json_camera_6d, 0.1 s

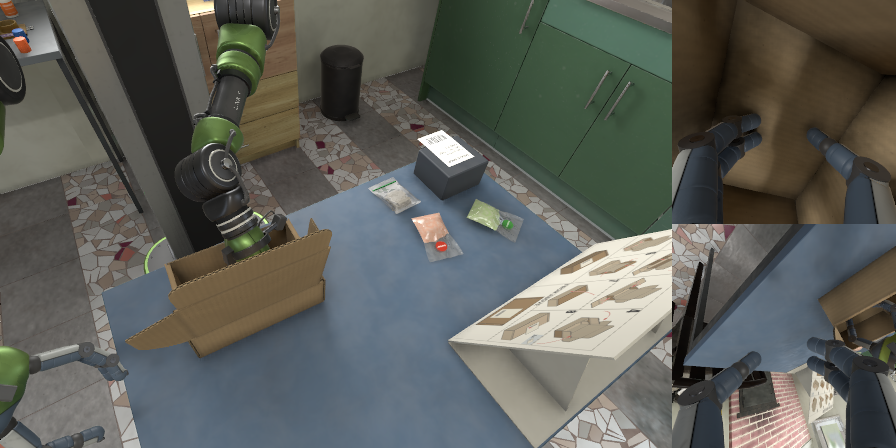R -287 217 467, 60 41 69, 6 -88 47, 50, tips 0 -34 145, 12 33 147, -12 33 147. L -147 114 706, -3 69 72, 72 52 -47, 49, tips 0 34 145, 12 -33 146, -12 -32 147. Base. Camera 640, 3 -64 -77
{"right": {"position": [-0.287, 0.217, 0.467], "rotation": [-0.797, 0.245, 0.551, 0.056, -0.880, 0.472], "gripper": 0.050, "thumb": [0.000, -0.034, 0.145], "index": [0.012, 0.033, 0.147], "middle": [-0.012, 0.033, 0.147]}, "left": {"position": [-0.147, 0.114, 0.706], "rotation": [0.697, -0.505, 0.509, 0.717, 0.517, -0.468], "gripper": 0.049, "thumb": [0.000, 0.034, 0.145], "index": [0.012, -0.033, 0.146], "middle": [-0.012, -0.032, 0.147]}, "base": [0.000, 0.000, 0.000]}

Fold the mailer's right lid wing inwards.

{"right": {"position": [-0.259, 0.224, 0.482], "rotation": [-0.784, 0.245, 0.570, 0.069, -0.878, 0.473], "gripper": 0.050, "thumb": [0.000, -0.034, 0.145], "index": [0.012, 0.033, 0.147], "middle": [-0.012, 0.032, 0.147]}, "left": {"position": [-0.147, 0.122, 0.717], "rotation": [0.691, -0.503, 0.520, 0.723, 0.497, -0.480], "gripper": 0.053, "thumb": [0.000, 0.034, 0.145], "index": [0.012, -0.035, 0.150], "middle": [-0.012, -0.036, 0.148]}, "base": [0.000, 0.000, 0.000]}
